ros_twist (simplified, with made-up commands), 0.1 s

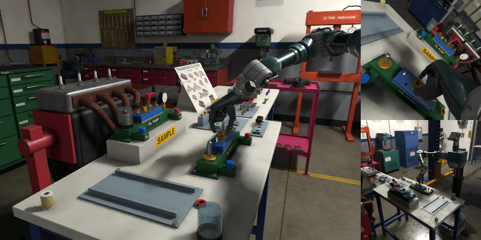R 504 -188 101, 2 1 -100, 98 18 2, 17, tips 15 24 124, 15 67 126, 6 44 66, -10 42 59, -22 40 54. Base. Camera 268 651 392, 41 -87 -28, -91 -42 -1

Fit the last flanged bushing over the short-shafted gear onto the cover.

twist: {linear: {x: -0.007, y: 0.001, z: 0.013}, angular: {x: -0.02, y: -0.05, z: 0.00}}
gripper: {position: 0.016}
thumb: {thumb_x: 0.000, thumb_y: 0.000, thumb_z: 0.000}
index: {index_x: 0.000, index_y: 0.000, index_z: 0.000}
middle: {middle_x: 0.000, middle_y: 0.000, middle_z: 0.000}
ring: {ring_x: 0.000, ring_y: 0.000, ring_z: 0.010}
little: {little_x: 0.000, little_y: -0.006, little_z: 0.009}
cmd_vel: {linear: {x: 0.000, y: 0.000}, angular: {z: 0.00}}
